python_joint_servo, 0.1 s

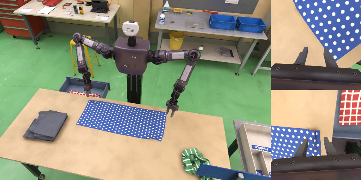R joints 63 113 -106 134 -39 -21 5, 243 -396 889, 21 0 -98, -98 -7 -20, 44. L joints -11 109 -44 122 -12 -9 -117, 331 401 873, 34 -11 -94, -68 -71 -16, 45. Torso joints 796. Base. Camera 1370 258 2217, -69 -12 -72, -18 98 1
right.servo_j([1.097, 1.974, -1.843, 2.340, -0.686, -0.369, 0.084])
right.gripper.move(0.044)
left.servo_j([-0.194, 1.909, -0.766, 2.136, -0.203, -0.161, -2.037])
left.gripper.move(0.045)
torso.move(0.796)
base.move(0.000, 0.000, 0.000)

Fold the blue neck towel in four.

right.servo_j([1.098, 1.975, -1.842, 2.341, -0.688, -0.368, 0.085])
left.servo_j([-0.046, 1.770, -0.818, 2.081, -0.280, -0.142, -1.955])
